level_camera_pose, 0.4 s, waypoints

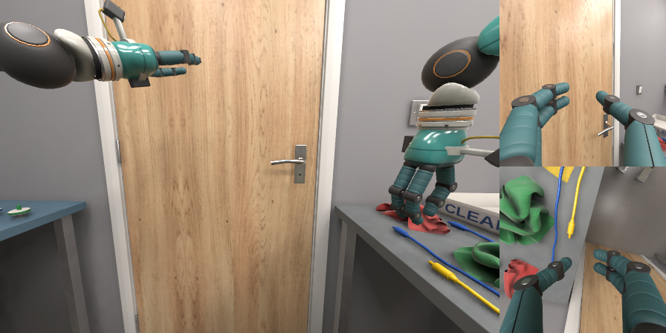R 312 124 296, 4 99 13, -97 7 -24, 32, tips 0 -25 145, 12 24 146, -12 24 147. L -146 -179 418, 56 -31 77, 82 6 -57, 39, tips 0 29 146, 12 -27 146, -12 -28 147. Base. Camera 240, 0 14 99, 100 0 0
R578531324504599513403507476032t500500500i500500500m500500500 L464455355556469577582506443039t500500500i500500500m500500500 B500500500

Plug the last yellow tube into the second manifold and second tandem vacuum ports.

R586540321501600500400501503032
